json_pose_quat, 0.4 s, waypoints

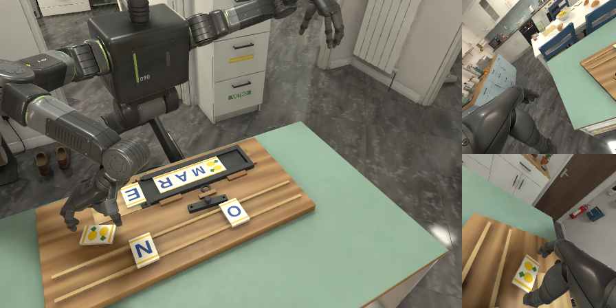R 500 -385 909, -3 1 -100, -56 -83 1, 84, tips 15 -3 124, 24 96 125, 6 96 125, -9 40 66, -21 39 60. L 449 377 1151, 0 0 -100, -100 0 0, 96, tips 15 12 123, 21 -106 124, 4 -106 125, -13 -107 122, -28 -104 102. Base. Camera 1032 -425 1532, -57 47 -67, 62 78 2
{"right": {"position": [0.500, -0.385, 0.909], "rotation": [0.001, -0.956, 0.293, 0.016], "gripper": 0.084, "thumb": [0.015, -0.003, 0.124], "index": [0.024, 0.096, 0.125], "middle": [0.006, 0.096, 0.125], "ring": [-0.009, 0.040, 0.066], "little": [-0.021, 0.039, 0.060]}, "left": {"position": [0.449, 0.377, 1.151], "rotation": [0.001, 0.707, -0.707, 0.000], "gripper": 0.096, "thumb": [0.015, 0.012, 0.123], "index": [0.021, -0.106, 0.124], "middle": [0.004, -0.106, 0.125], "ring": [-0.013, -0.107, 0.122], "little": [-0.028, -0.104, 0.102]}, "base": [0.000, 0.000, 0.000]}

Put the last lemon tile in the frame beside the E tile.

{"right": {"position": [0.503, -0.390, 0.877], "rotation": [0.000, -0.952, 0.306, 0.014], "index": [0.024, 0.097, 0.125], "middle": [0.006, 0.097, 0.125], "ring": [-0.010, 0.040, 0.065], "little": [-0.021, 0.039, 0.059]}, "left": {"position": [0.448, 0.377, 1.151]}}
